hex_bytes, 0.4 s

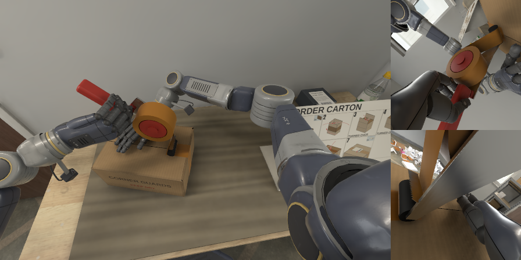R -172 509 365, -21 96 -20, -70 -29 -66, 26, tips 56 104 74, 27 143 97, 7 146 109, -18 142 102, -39 123 85. L -191 298 327, 24 -5 97, -97 8 25, 8, tips 34 -37 122, 26 -68 127, 5 -52 122, -12 -52 120, -27 -56 109. Base. Head -20 50. Camera 624, 0 77 64, 100 0 0

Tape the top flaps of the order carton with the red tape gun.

79E5046AB89280C7D8BC48008008008008008007F282B7DF8018247CE8008008007FF8017FE800800800FE8800800800800800800800800800800800800800800800800800800800800
